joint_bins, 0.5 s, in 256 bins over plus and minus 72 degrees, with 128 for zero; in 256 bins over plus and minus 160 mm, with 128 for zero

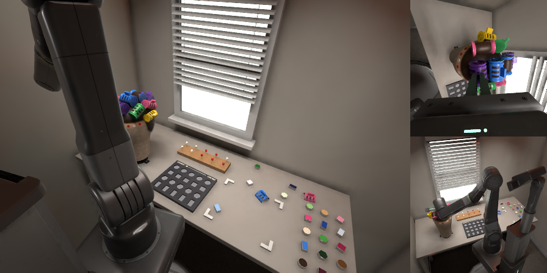R joints -62 11 109 -42 58 8, 389 249 337, 57 -14 -81, 79 -19 58, 6. Torso joints 433. Base. Camera -204 -259 672, 81 19 -56, 26 -96 6

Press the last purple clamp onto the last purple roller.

128 128 128 129 128 127 48 128 128 128 128
